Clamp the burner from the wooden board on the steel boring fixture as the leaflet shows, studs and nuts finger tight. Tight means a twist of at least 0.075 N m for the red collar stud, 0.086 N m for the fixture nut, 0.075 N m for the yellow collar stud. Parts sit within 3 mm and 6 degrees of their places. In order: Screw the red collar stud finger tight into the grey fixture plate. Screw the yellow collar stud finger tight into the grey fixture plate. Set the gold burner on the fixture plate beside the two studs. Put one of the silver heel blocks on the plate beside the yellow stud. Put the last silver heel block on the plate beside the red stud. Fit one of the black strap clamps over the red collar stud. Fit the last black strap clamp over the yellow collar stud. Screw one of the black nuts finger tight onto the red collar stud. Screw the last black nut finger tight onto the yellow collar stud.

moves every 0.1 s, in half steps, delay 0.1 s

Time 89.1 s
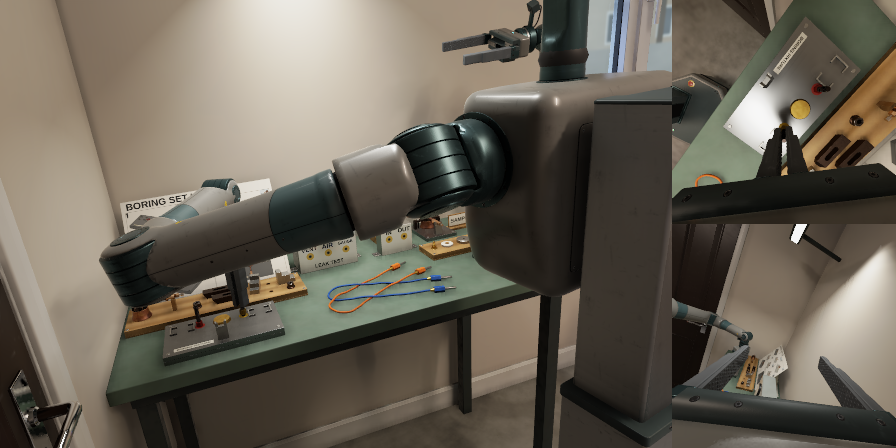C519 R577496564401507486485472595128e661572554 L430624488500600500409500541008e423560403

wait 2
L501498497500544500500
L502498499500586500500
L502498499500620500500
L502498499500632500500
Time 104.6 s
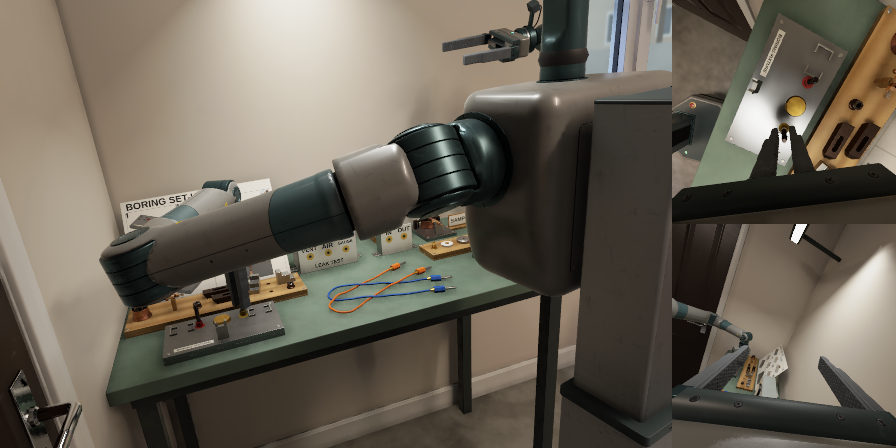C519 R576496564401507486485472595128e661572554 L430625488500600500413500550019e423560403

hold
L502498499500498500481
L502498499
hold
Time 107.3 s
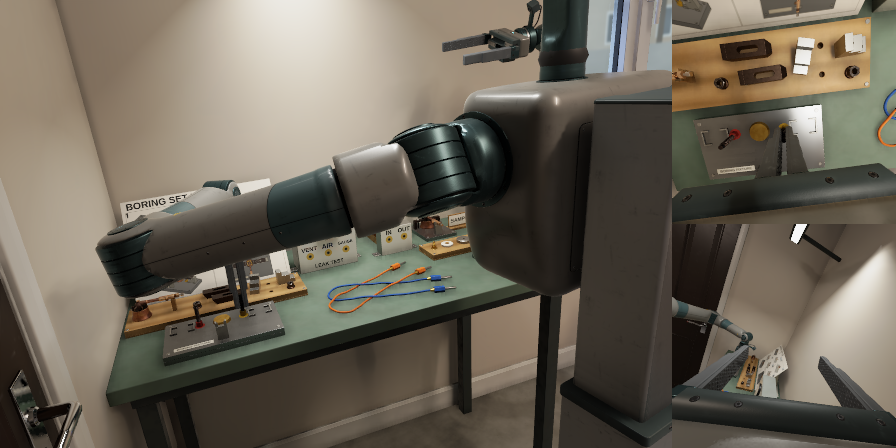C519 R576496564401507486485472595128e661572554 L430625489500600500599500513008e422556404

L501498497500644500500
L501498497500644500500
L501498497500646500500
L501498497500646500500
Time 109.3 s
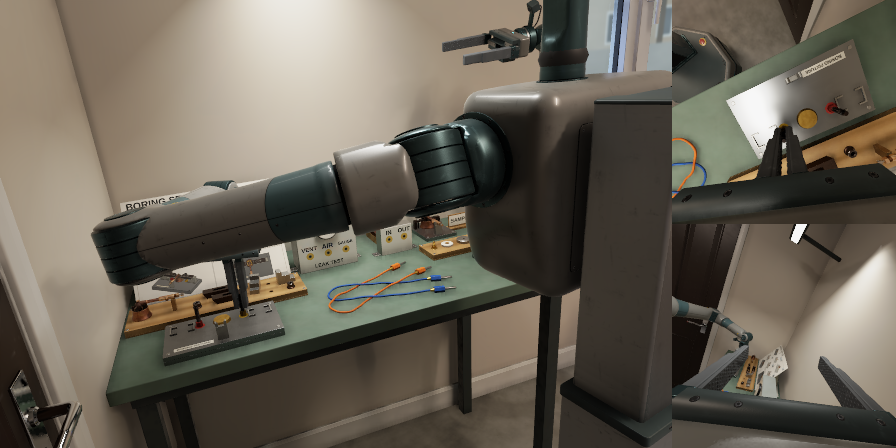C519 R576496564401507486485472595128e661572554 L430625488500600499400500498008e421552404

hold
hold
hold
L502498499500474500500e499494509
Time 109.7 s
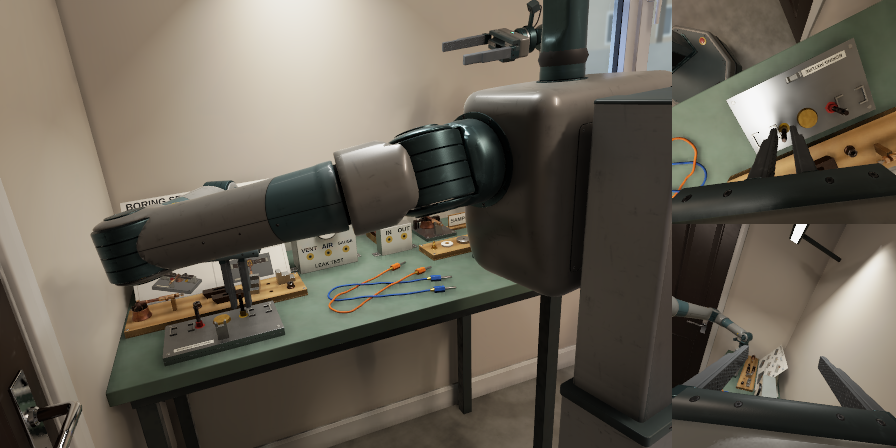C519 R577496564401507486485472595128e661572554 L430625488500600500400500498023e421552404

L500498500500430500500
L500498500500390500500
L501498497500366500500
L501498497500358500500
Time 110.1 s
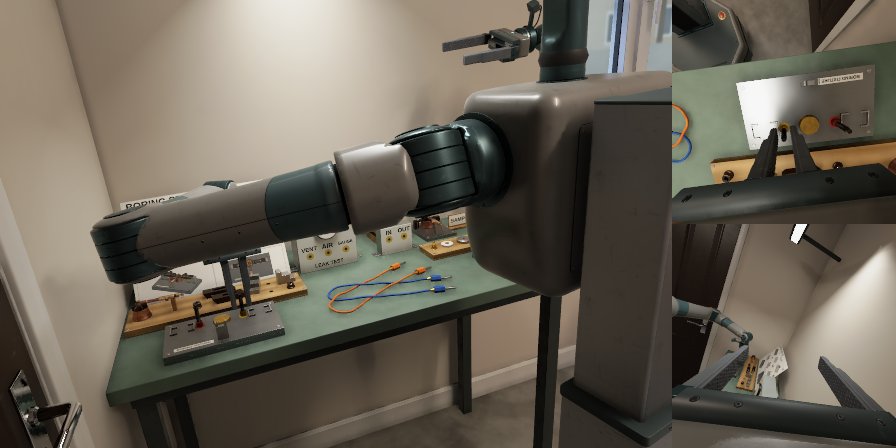C519 R577496564401507486485472595128e661572554 L430625489500600500413500450023e421552404

L501498497500356500500
L502498499500356500500
L502498499500356500500
L501498497500356500500
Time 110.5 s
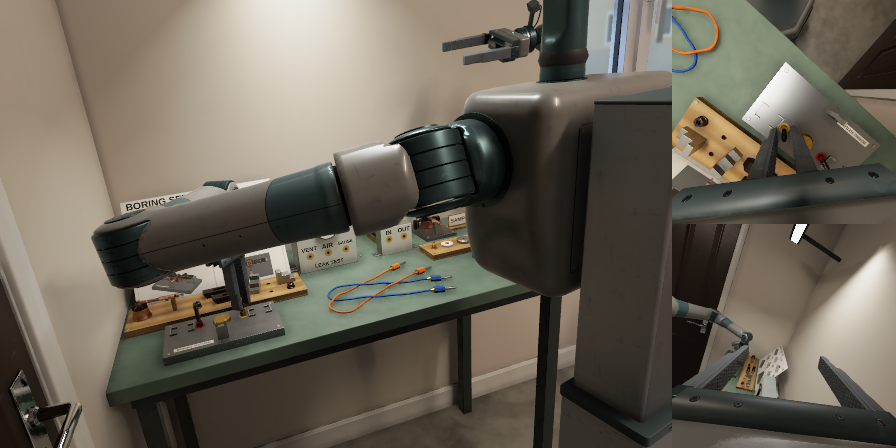C519 R576496564401507486485472595128e661572554 L430625489500600500478500402023e422553404

L501498497500356500500e501504508
L501498497500356500500
L502498499500356500500
L502498499500356500500
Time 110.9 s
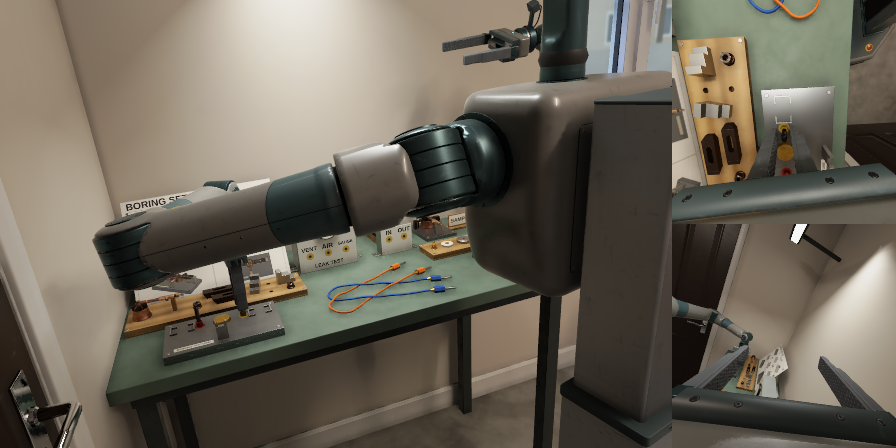C519 R577496564401507486485472595128e661572554 L430625489500600500557500418023e422554404

L502498499500356500500
L501498497500356500500
L501498497500356500500
L501498497501380502500
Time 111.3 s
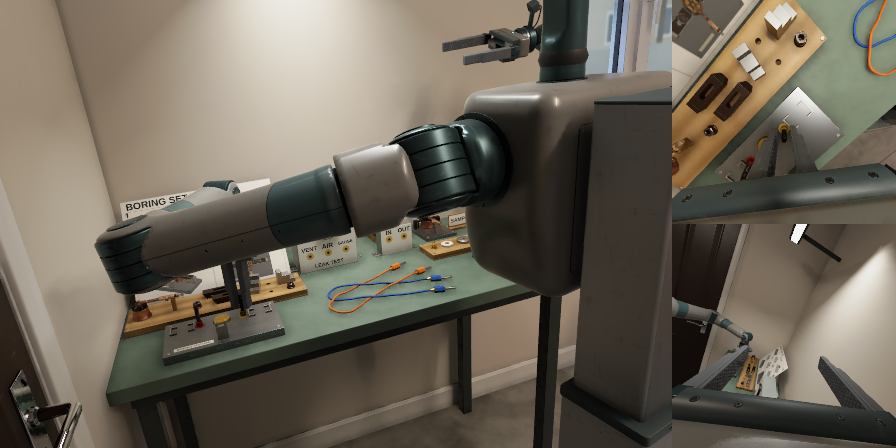C519 R576496564401507486485472595128e661572554 L430625489500600500599500487023e422556404

L502498499501424502500
L502498499
hold
hold
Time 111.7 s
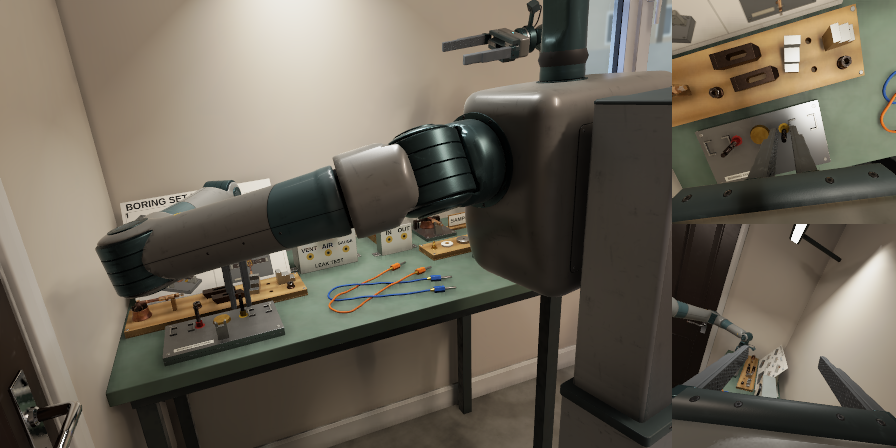C519 R577496564401507486485472595128e661572554 L430625489500600500598500520023e422557404

hold
L502502499
L502506499500502500500
L502510499
L501510497
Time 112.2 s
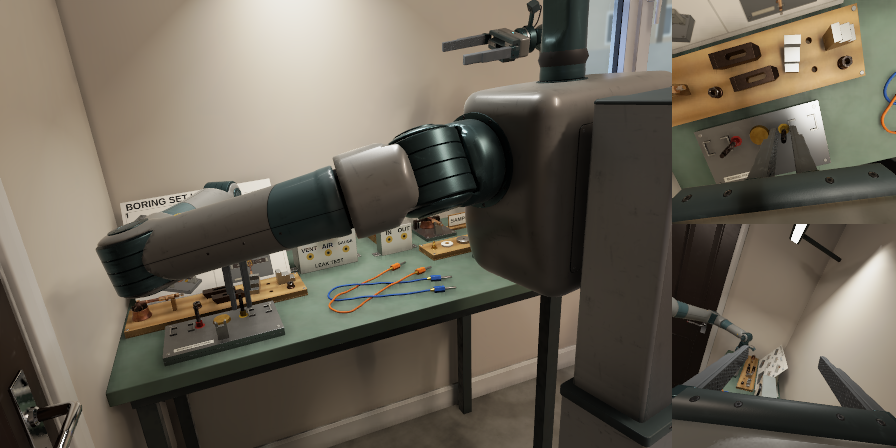C519 R577496564401507486485472595128e661572554 L430626489500600500598500519023e422557404

L501510497500502500500
L501510497e500498504
L501510497500504500500
L502508499
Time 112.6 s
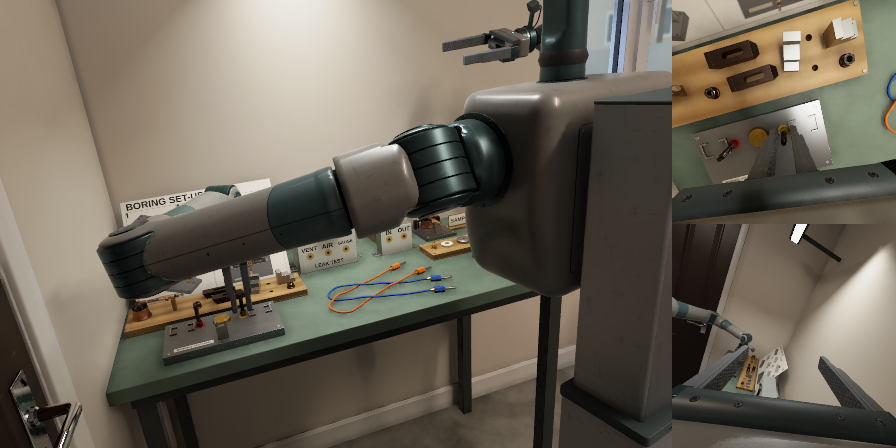C519 R576496564401507486485472595128e661572554 L430628488500600500598500518023e422557404

L502506499
hold
hold
hold
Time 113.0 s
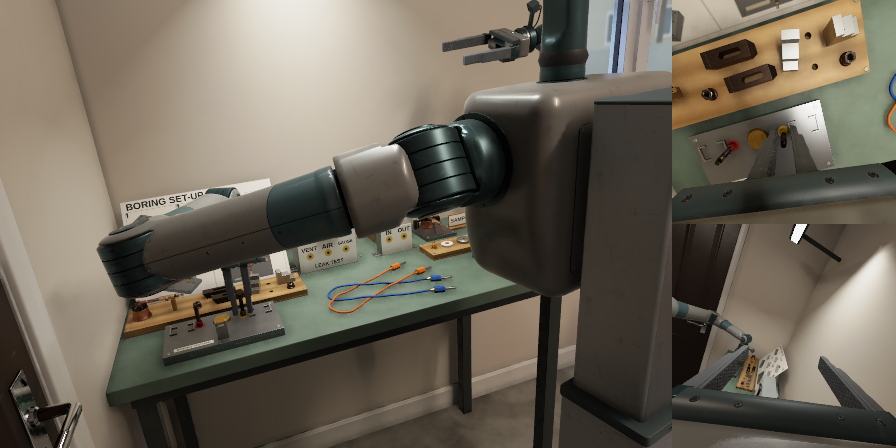C519 R576496564401507486485472595128e661572554 L430629489500600500598500517023e422557404

L501498497500500500477
hold
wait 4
L502498499500546500500
L502498499500590500500
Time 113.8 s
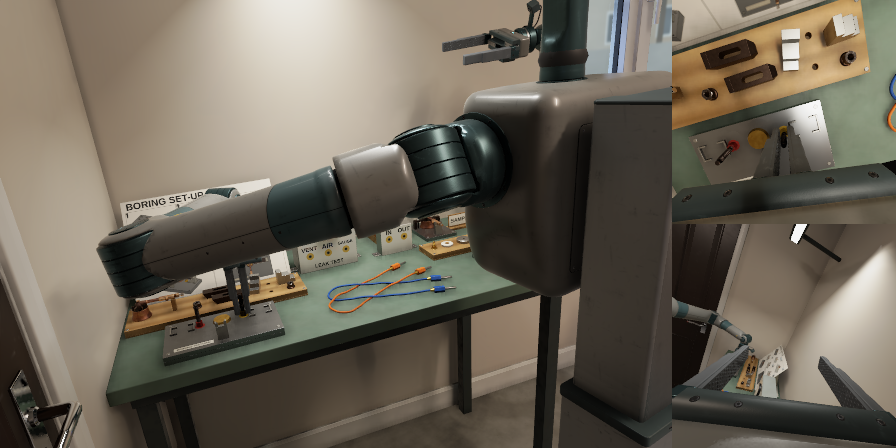C519 R576496564401507486485472595128e661572554 L430629489500600500599500517013e422557404

L502500499500626500500
L502500499500638500500
L502500499500640500500
L501500497500642500500
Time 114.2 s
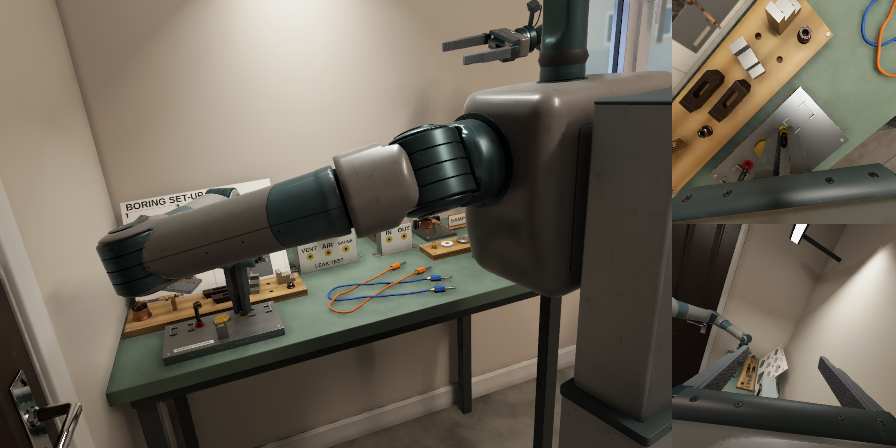C519 R577496564401507486485472595128e661572554 L430629488500600500587500450013e422556404

L501500497500642500500
L501500497500642500500
L502500499500640500500e498490507
L502500499500634500500
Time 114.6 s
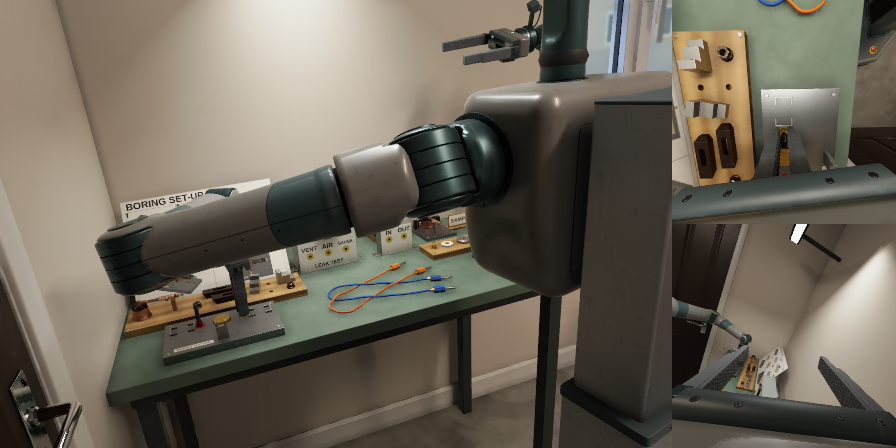C519 R577496564401507486485472595128e661572554 L430630488500600500523500403013e422555404

L502498499500596500500
L500498500500554500500
hold
hold
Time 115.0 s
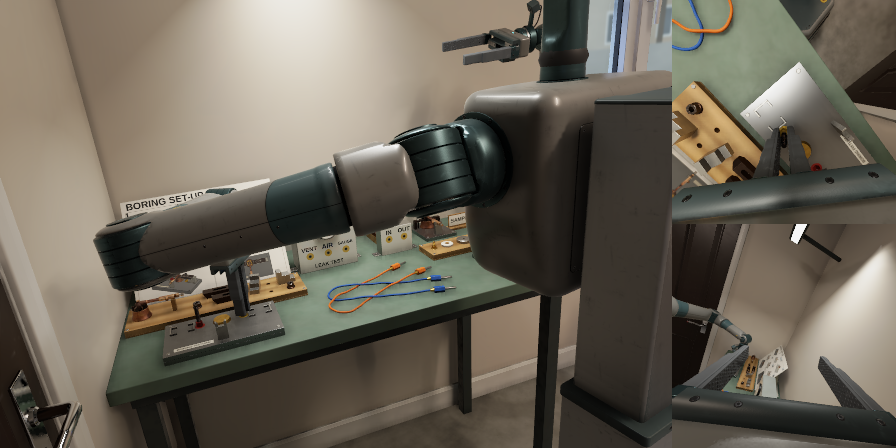C519 R577496564401507486485472595128e661572554 L430630488500600500473500404013e422554404

hold
hold
L500498500500502500513
hold
hold
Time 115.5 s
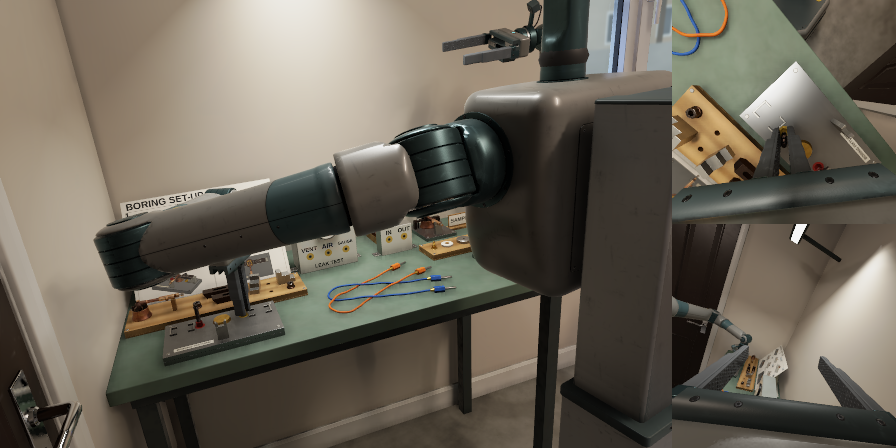C519 R577496564401507486485472595128e661572554 L430630489500600500472500404025e422554404

hold
hold
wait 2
L501492497
L501482497
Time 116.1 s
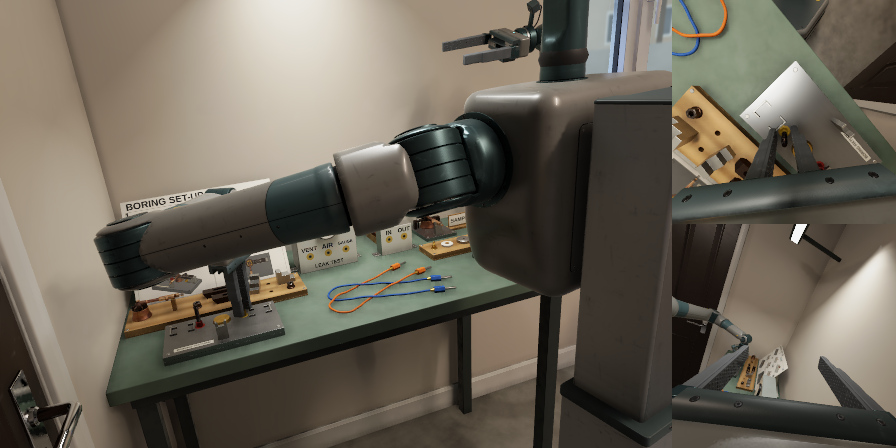C519 R577496564401507486485472595128e661572554 L430630489500600500471500404026e422554404

L501460497500498500500
L499440498500494500500
L494430500499480498500
L484434504498462494500
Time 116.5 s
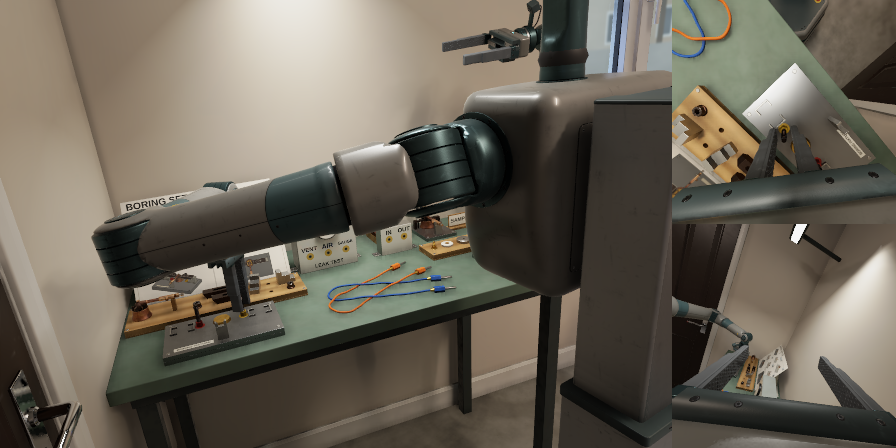C519 R576496564401507486485472595128e661572554 L430623489500600500473500404026e421551404

L471452509500432489500
L457472512501408485500
L448486515504388482500
L442494517508380480496
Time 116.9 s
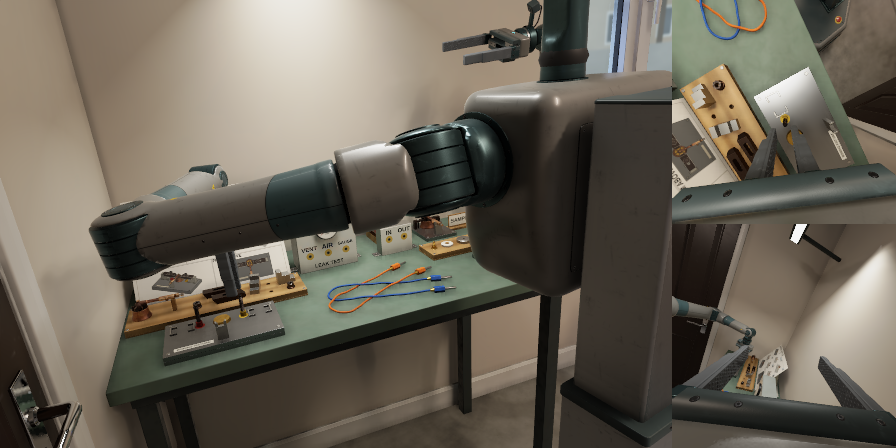C519 R577496564401507487485472595128e661572554 L425616490507600501512500401026e421550404

L439496520510376481500e500498483
L437498521513376484500
L436496522517374487500
L433496521519374489500
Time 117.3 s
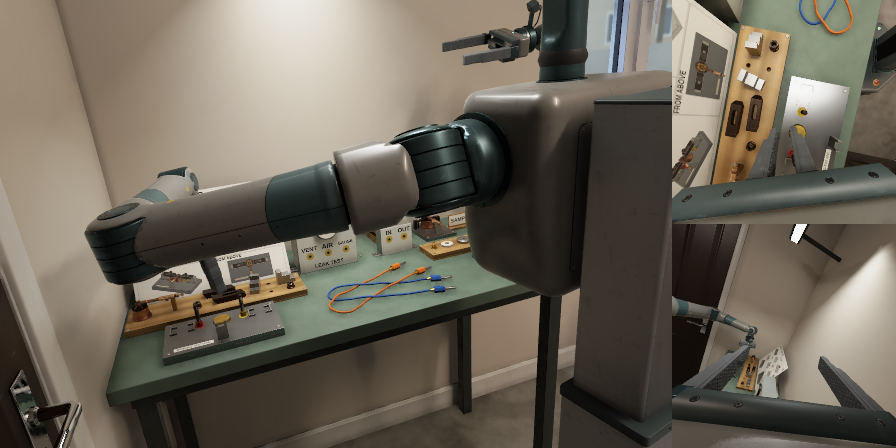C519 R576496564401507486485472595128e661572554 L415615494512598514574500433022e421550400

L431496521521374494500
L429496520522376496500
L429496520522376501500
L425494517523376504500
